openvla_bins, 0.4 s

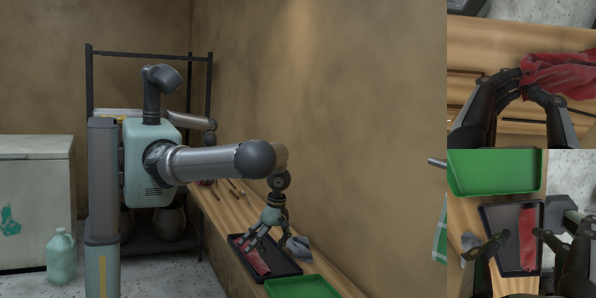R 158 320 1238, -6 97 23, -95 1 -31, 36, tips 0 -28 145, 23 100 132, 0 26 147, -23 102 129. L -85 175 2091, -5 97 22, -30 -23 92, 0, tips 0 7 142, 23 -7 145, 0 -11 146, -23 -8 145. Base. Camera 691, 6 -97 -23

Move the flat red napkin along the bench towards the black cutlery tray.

128 128 128 128 128 128 74 128 128 128 128 128 128 128 128 128 128 128 128 124 97 128 126 147 132 0 128 127 128 128 128 128 128 128 128 128 128 128 128 128 128
